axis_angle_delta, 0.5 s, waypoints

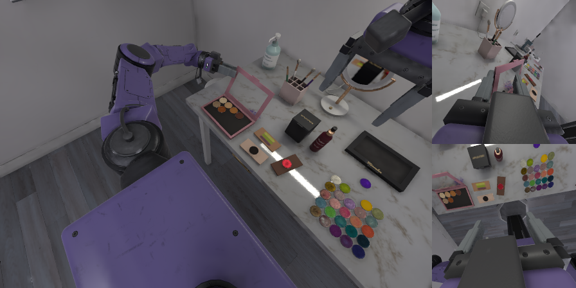R 418 73 373, 0 0 -100, 0 -100 0, 94. L 538 494 115, 50 -85 -14, -75 -51 42, 44. Camera 91 52 596, 31 39 -87, 78 -62 0

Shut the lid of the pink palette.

right position: 0.0 0.0 0.0
left position: -4.7 0.8 0.0; rotation: 0.59 -0.71 -0.38 36.4; gripper: 4.4
